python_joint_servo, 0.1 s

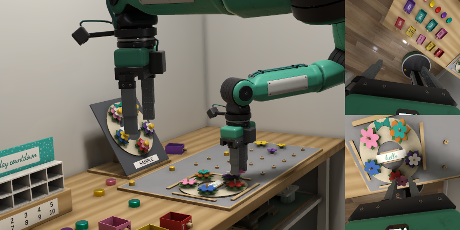R joints -7 23 -32 106 15 -87 61, 346 -190 66, 0 -1 -100, -43 -90 1, 32. L joints 30 63 -44 116 64 -91 43, 467 363 310, 0 0 -100, 0 -100 0, 110. Torso joints 945. Base. Camera 236 1246 483, 19 -96 -18, -98 -19 -4
right.servo_j([-0.125, 0.410, -0.563, 1.848, 0.265, -1.518, 1.064])
right.gripper.move(0.032)
left.servo_j([0.525, 1.098, -0.773, 2.027, 1.124, -1.584, 0.745])
left.gripper.move(0.110)
torso.move(0.945)
base.move(0.000, 0.000, 0.000)

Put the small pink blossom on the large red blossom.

right.servo_j([-0.093, 0.377, -0.591, 1.820, 0.249, -1.530, 1.053])
right.gripper.move(0.028)
left.servo_j([0.525, 1.098, -0.773, 2.028, 1.124, -1.584, 0.746])
